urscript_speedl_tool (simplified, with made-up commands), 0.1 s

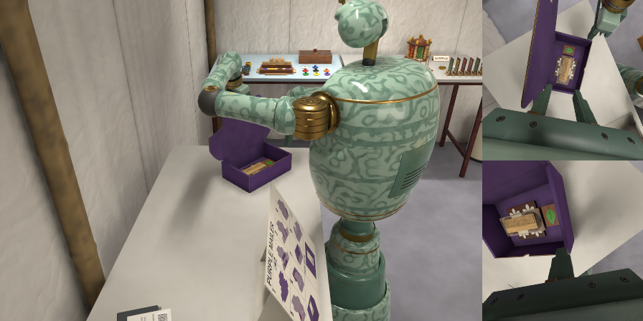R 178 856 1568, -19 97 -18, 71 26 66, 0. L -21 663 1494, 17 97 16, 68 0 -73, 41. Base. Camera 982, -2 51 86, 100 3 0

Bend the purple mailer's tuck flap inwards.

right: speedl(in_tool([0.000, 0.000, 0.000, 0.00, 0.00, 0.00]), a=5)
right: rq_move(255)
left: speedl(in_tool([0.000, -0.198, -0.108, -0.02, 0.10, 0.01]), a=5)
left: rq_move(160)
set_base([0.000, 0.000, 0.00])
